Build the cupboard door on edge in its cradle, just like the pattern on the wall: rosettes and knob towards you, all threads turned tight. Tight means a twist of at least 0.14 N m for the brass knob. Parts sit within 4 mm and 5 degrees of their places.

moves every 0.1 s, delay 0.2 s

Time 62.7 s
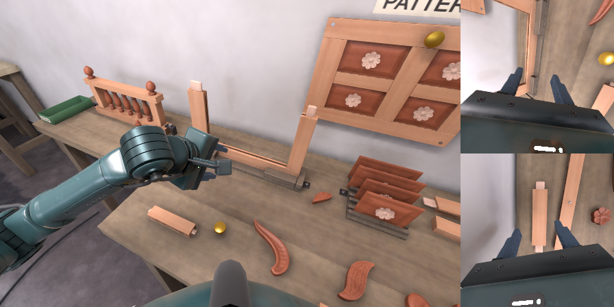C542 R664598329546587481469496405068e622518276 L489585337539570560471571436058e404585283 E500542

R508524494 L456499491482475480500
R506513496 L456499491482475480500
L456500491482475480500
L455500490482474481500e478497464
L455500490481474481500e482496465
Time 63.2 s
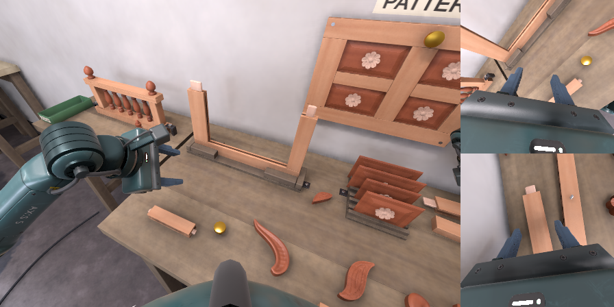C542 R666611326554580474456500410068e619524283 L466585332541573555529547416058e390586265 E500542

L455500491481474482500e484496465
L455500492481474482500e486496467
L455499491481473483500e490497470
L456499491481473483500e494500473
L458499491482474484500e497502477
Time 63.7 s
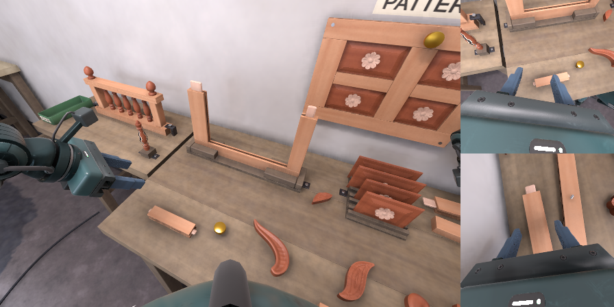C542 R666611326554580474456500410068e620524283 L443585326542576549574502433058e382584247 E500542

L461500492484477486500e499503482
L469500494487482489500e500503489
L479500496491487493500
L489500498495493497500
hold
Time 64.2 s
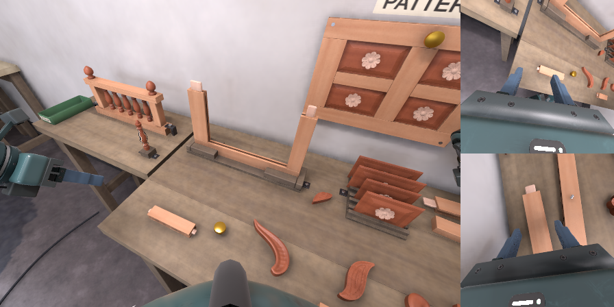C542 R666611326554580474456500410068e620524282 L424584322544578544590467471058e382585239 E500542

L500500500500500500500
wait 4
R499501501
hold
hold
hold
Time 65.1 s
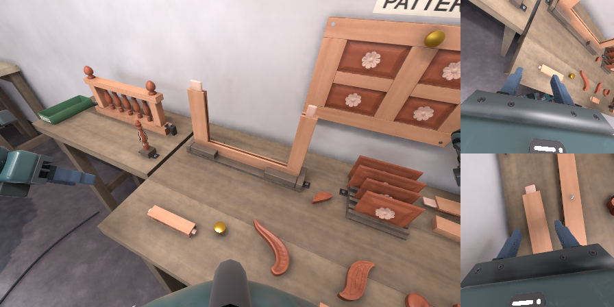C542 R666611327554580474456500410068e619524283 L422584322543579544590464475058e382585239 E500542

R505506498
R509513496500499499500e498506505
R512515495e487500516
R508508497e485495516
R504501500501500499500e491496509
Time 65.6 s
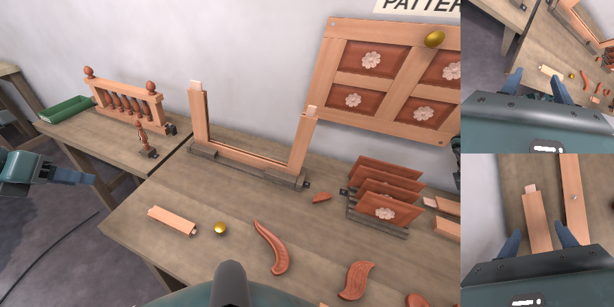C542 R669616325554580474457500410068e617525286 L422584322543579544590464475058e382585239 E500542

hold
L500500500
hold
R499498500
R496494502
R492488503
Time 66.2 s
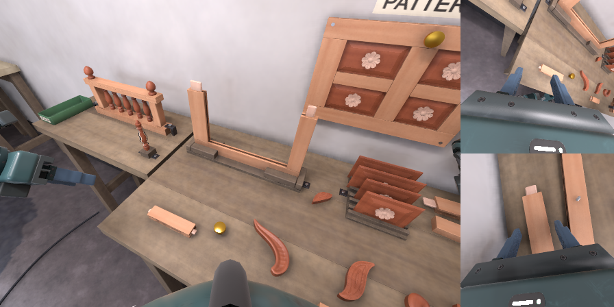C542 R670616325555579475457501410068e615524288 L422584322543579544590464475058e382585239 E500542

R488479503
R487472500
R488467494
R489465488e505471477
R490463486e509474471
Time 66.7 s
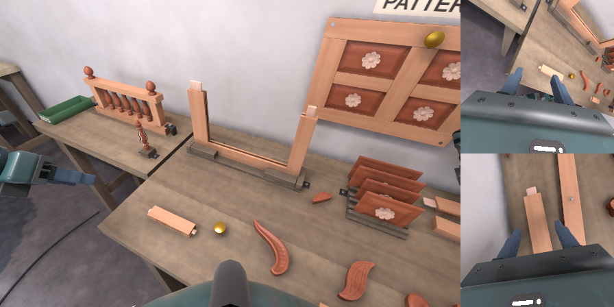C542 R665606326555579475457502410068e614514285 L422584322543579544590464475058e382585239 E500542

R491465487e507477473
R493473490
R495481493
R497490496
R499496498
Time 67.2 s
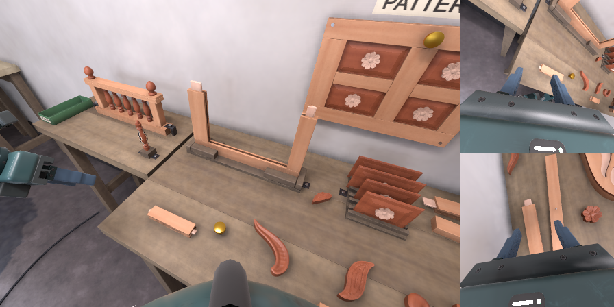C542 R661590319555580475457502410068e617503273 L422584322543579544590464475058e382585239 E500542

hold
hold
hold
R502499499
R506497497
R511494492500501499500e507502489
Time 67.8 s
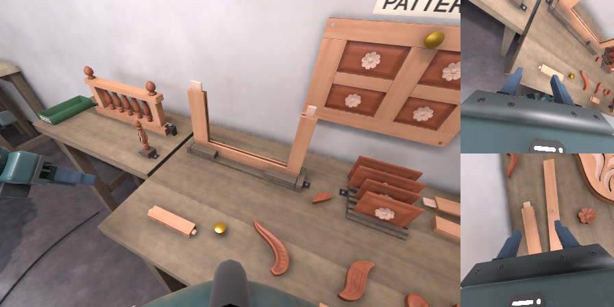C542 R660588319555579475456501410068e617502272 L422584322543579544590464475058e382585239 E500542

R516492487501502499500e511503483
R521490483501503499500e514504478
R524489479500504498500e516507475
R526492475500504498500e518511471
R526495472500504499500e519515468
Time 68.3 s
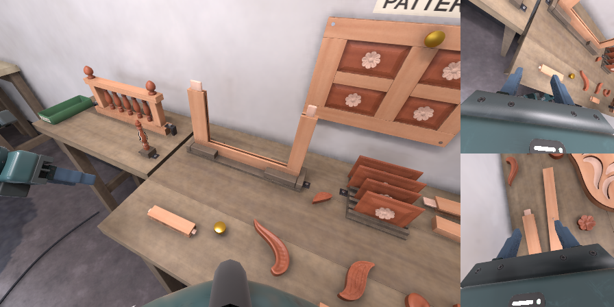C542 R668584313555579474454503411068e623504263 L422584322543579544590464475058e382585239 E500542

R525499470500504499500e520521467
R522505471500504500500e519526468
R517511474499504501500e518533471
R512516478498503501500e516539475
R507521485498502501500e513543481
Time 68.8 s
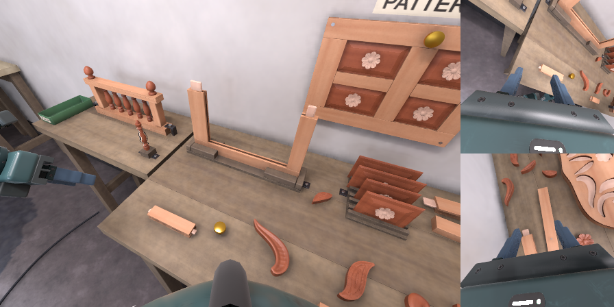C542 R681584298554579470447503415068e633516247 L422584322543579544590464475058e382585239 E500542

R501524493499501502500e510546488
R495525501499500502500e507548495
R489524510499498502500e503546502
R485521518499497502500e500544508
R482517523499496502500e497541514
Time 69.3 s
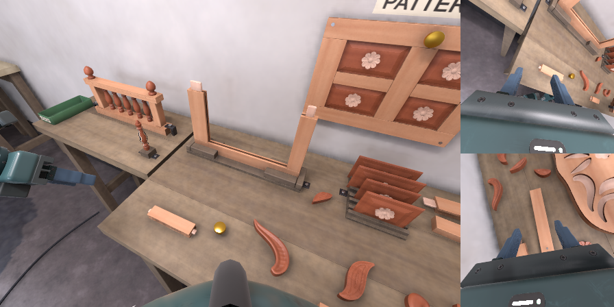C542 R682596294550580467446500416068e637539241 L422584322543579544590464475058e382586239 E500542

R479511529500496501500e495535520
R478507531500496500500
R478502532500495499500
R479499530500495499500
R481497527501496499500
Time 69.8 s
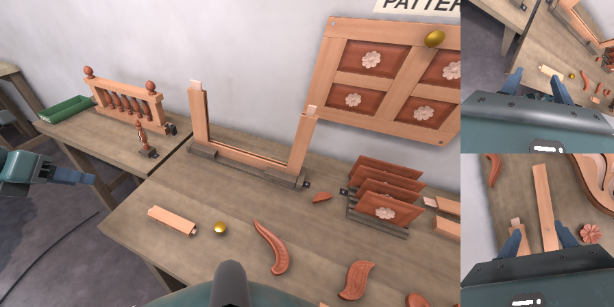C542 R671601308551580470452498413068e634556251 L422584322543579544590464475058e382585239 E500542

R484496522501497499500
R487496517501498499500
R492497511
R496498505
hold
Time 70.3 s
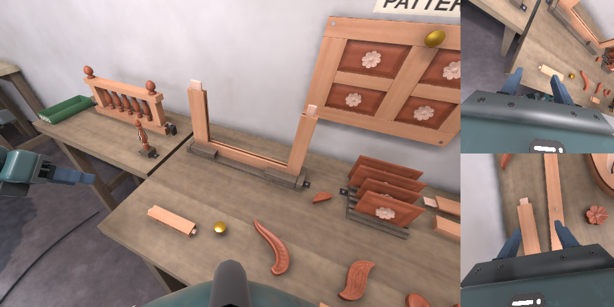C542 R663599320554580474457500410068e630562259 L422584322543579544590464475058e382585239 E500542

R500500500
hold
hold
R500505507500499500500e498499505
R501510513e495500512
R504518518e493500516
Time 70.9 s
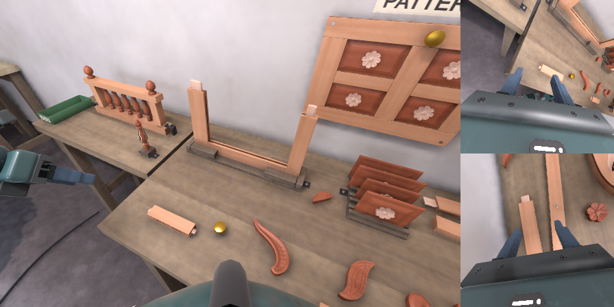C542 R662600321554580474457500410068e630562261 L422584322543579544590464475058e382585239 E500542

R507524517e493500516
R508523510e496499510
R508518502
R505510498
hold
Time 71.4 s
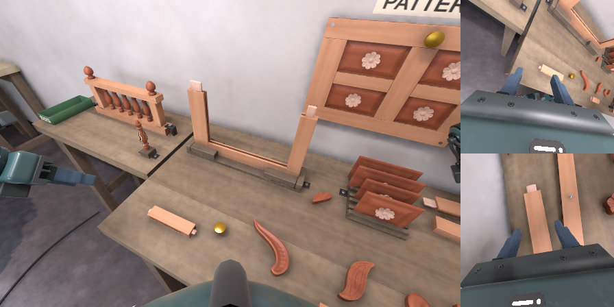C542 R665610327554580474457500410068e627563267 L422584322543579544590464475058e382585239 E500542

hold
hold
hold
R506506497501500500500
R512512495501500499500
R516517493
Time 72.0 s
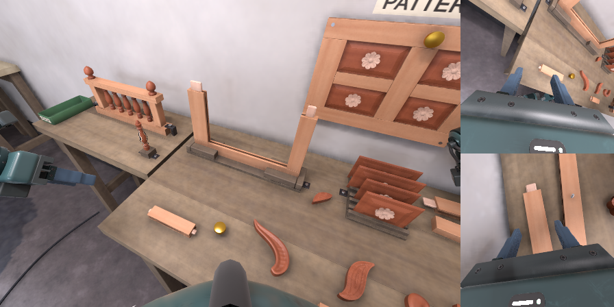C542 R666611327554580474458500409068e628563266 L422584322543579544590464475058e382585239 E500542

R516520493
R514519493
R511516494
R507509497501500500500
hold
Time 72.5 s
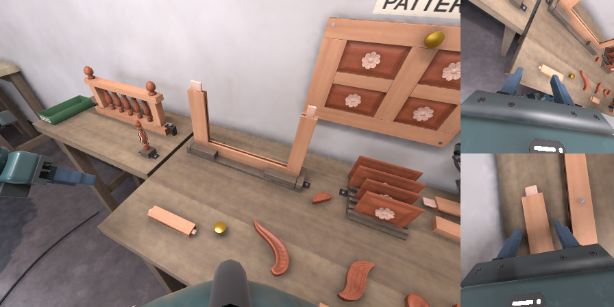C542 R674620324555580475457501410068e627565265 L422584322543579544590464475058e382585239 E500542

hold
R500500500500500500460
R500500500500500500460
R500500500500500500460
R499500500500500500460
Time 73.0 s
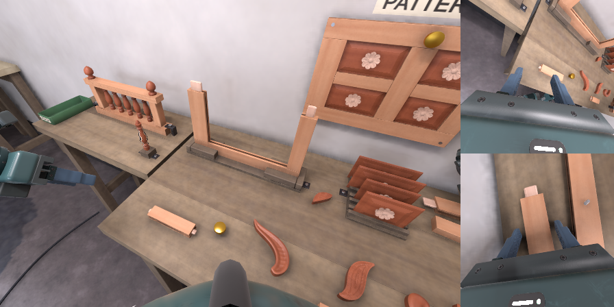C542 R675622323555580475457501410060e628565265 L422584322543579544590464475058e382585239 E500542

R500500500500500500460
R500500500500500500490
R500500500500500500490
R500500500500500500490
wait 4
R500491500
R499480500
R497469500499498500500
